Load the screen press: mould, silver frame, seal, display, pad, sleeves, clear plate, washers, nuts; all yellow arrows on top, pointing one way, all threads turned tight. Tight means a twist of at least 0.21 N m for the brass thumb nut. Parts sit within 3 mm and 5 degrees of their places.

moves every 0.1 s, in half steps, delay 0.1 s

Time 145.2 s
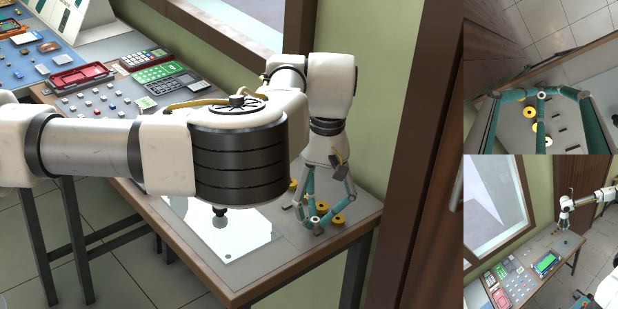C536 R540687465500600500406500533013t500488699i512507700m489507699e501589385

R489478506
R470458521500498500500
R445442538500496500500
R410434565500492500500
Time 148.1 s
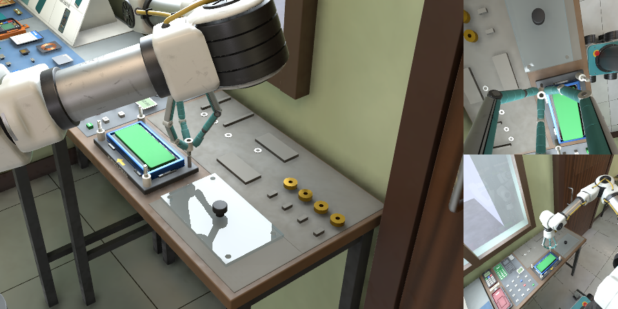C536 R481673508501600500401500514012t500489699i512507699m489507699e502576422

hold
R497516500
R497534500
R497546500
R497546503
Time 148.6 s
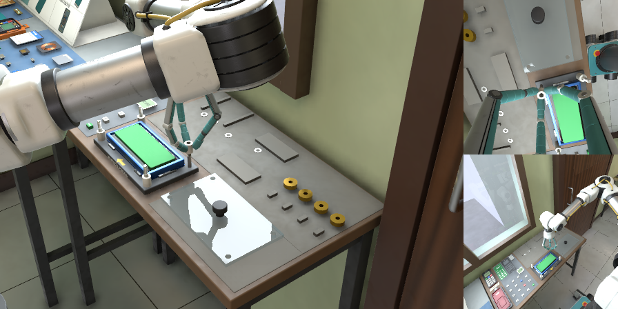C536 R481677508501600500401500515012t500489699i512507699m489507699e502578422

R497540503
R497530500t500503499i496498499m503499499
R499518501t500501500i499499500m501500500
R497510500t500499500i501500500m499500500
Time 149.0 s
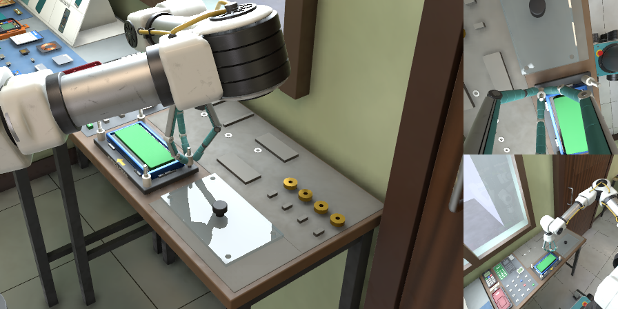C536 R481683508501600500401500514013t500489699i512507699m489507699e503582424

Rt500498500i501500500m499500500
Rt500498500i501501500m498501500
Rt500497500i502501500m498501500
Rt500496500i503502500m497502500
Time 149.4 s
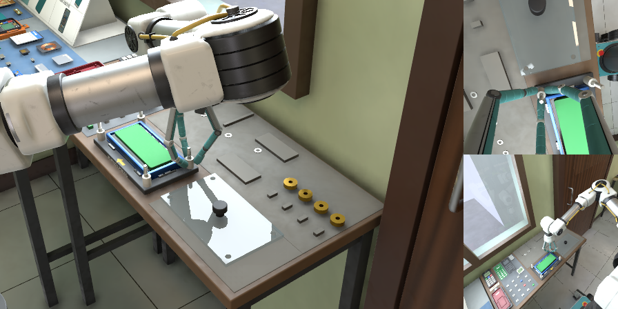C536 R481684508501600500401500514017t500486699i513508699m487508699e503582424

Rt500496500i502501500
Rt500497500
Rm499500500
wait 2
R497488500i501501500
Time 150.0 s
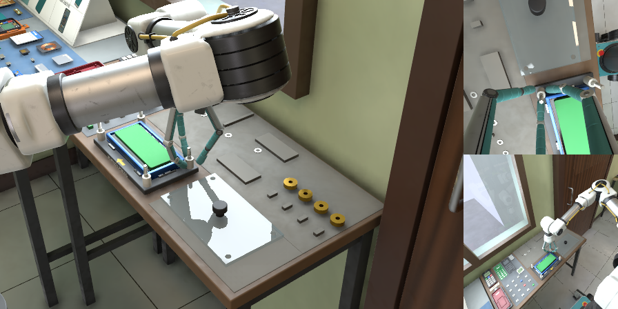C536 R481684508501600500401500514024t500481699i516509699m484509699e503582424

R497476500e496482496
R497446500
R499424496t500497500i503501500m497502500
R506418483t500493500i505503500m494504500
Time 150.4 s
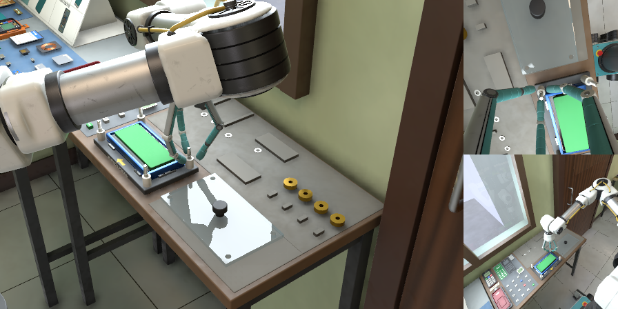C536 R481678508501600500401501515026t500481699i517510699m483509699e502578422

R514430463t500494500i505503500
R527464433499502501500m497502500
R539498404e503510393
R549526380e500522376
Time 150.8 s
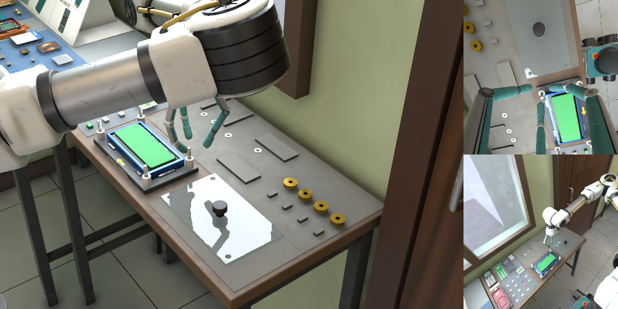C536 R485670499500600500401500515038t500475699i522513699m478513699e502575411

R553538370
R551540375
R544536391499502499500
R531526421
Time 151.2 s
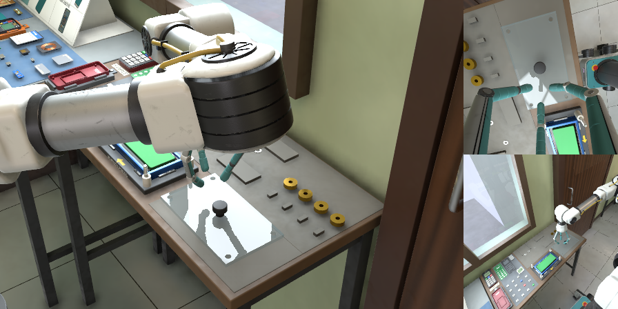C536 R494676479500600501401500516038t500475699i522513699m478513699e501581390

R518516450
R508506475
hold
hold
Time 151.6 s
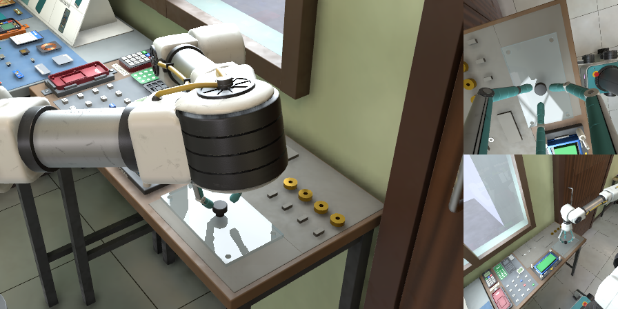C536 R496679472500600500401500516038t500475699i522513699m478513699e500583384

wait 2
R497506503
R497514503
R497522503e503508500
R499522501501500501500e501510499
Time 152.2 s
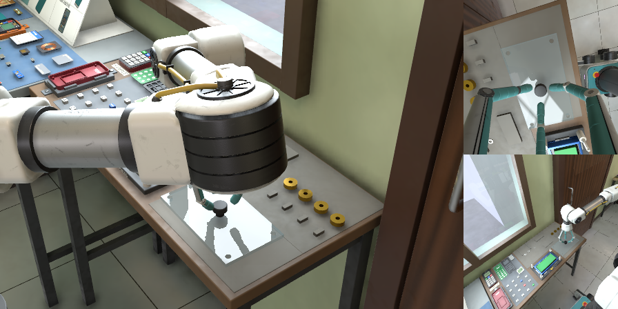C536 R496680472500600500401500516038t500475699i522513699m478513699e500584384

R499520501e501510499
R499516501
R497510500500500500500
hold
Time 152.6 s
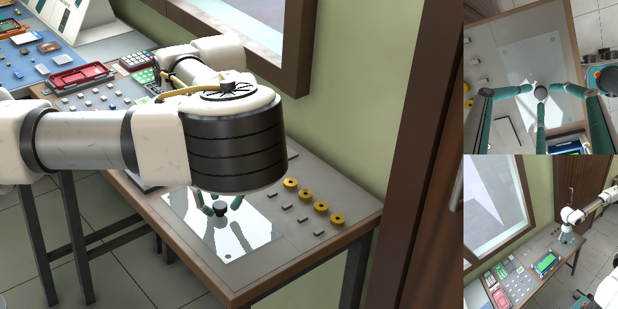C536 R496684472500600500401500516038t500475699i522513699m478513699e500585384

hold
Rt500503500i498499500m502499500
Rt500505500i496497500m504498500
hold
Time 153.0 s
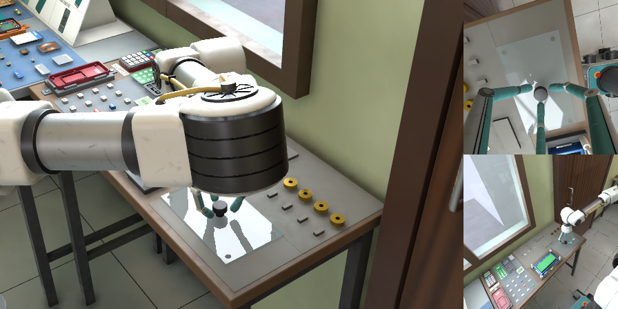C536 R496684472500600500401500516035t500476699i521512699m479512699e500585384

Rt500505500i496498500m504498500
Rt500505500i496498500m504497500
R499498501t500505500i496498500
Rt500499500i496498500m504497500
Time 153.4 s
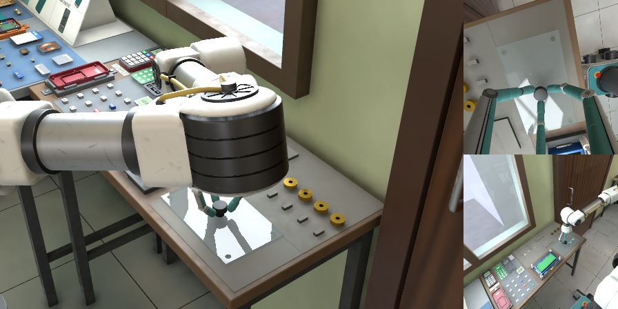C536 R496684472500600500401500516024t500482700i516509700m484510700e500585384

Rt500504498i495497498m505497498
Rt500511496i488493495m512493495
Rt500518494i480489492m519489492
Ri479488492m520488492
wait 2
R497490500
R497480500
R497458500
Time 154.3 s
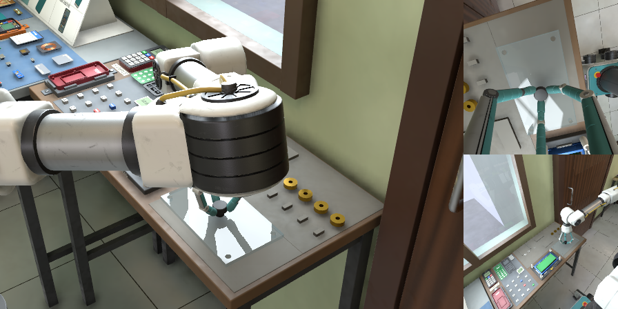C536 R496684472500600500401500516021t500483699i515509699m485509699e500585384

R497436503
R493416507
R484410516i480487492m519487492e489456503
R469418534
